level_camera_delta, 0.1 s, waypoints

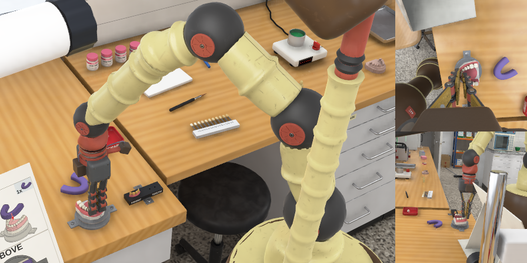R -163 1222 1152, 1 100 0, -50 1 86, 5. Base. Camera 1288, 5 64 77, 100 -8 0

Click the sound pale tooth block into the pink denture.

R498499500500500500495 B500500500
